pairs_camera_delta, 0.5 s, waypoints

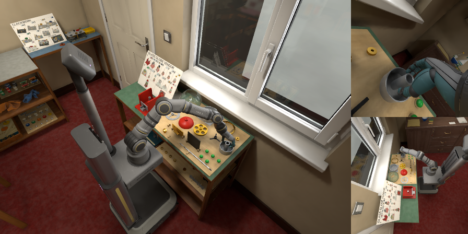R 327 168 1265, 0 68 73, 80 44 -41, 41, tips 13 13 105, 20 66 105, 5 66 106. Base. Camera 1920, 0 -68 -74

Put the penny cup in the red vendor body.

position x=+1 y=+0 z=+0 rotation rx=+0.1 ry=-0.5 rz=-0.8 grip=-16 thumb thumb_x=+0 thumb_y=+9 thumb_z=+0 index index_x=+0 index_y=-8 index_z=+0 middle middle_x=+0 middle_y=-10 middle_z=+0 | base forward=+0 left=+0 turn_left=+0.0
